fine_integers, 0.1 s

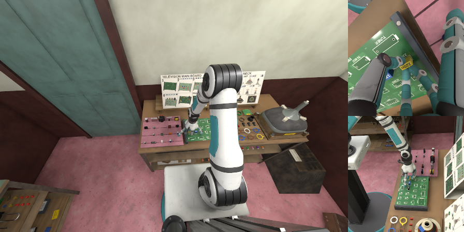R 494 10 64, 0 0 -100, 100 1 0, 12, tips 0 -15 146, 100 -33 140, 8 11 146, -7 11 147, -89 -29 145. Base. Camera 17 181 909, 61 -5 -79, -8 -100 0
49385,988,6438,22055,22346,14,1216,0,-1547,14624,9998,-3257,13994,763,1133,14640,-717,1098,14699,-8891,-2895,14537,0,0,0

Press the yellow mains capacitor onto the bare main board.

49447,1500,7762,22058,22351,4,2224,0,-2192,14574,10398,-3357,13694,1214,1735,14590,-1217,1750,14599,-9591,-3145,14137,-3,-1,1
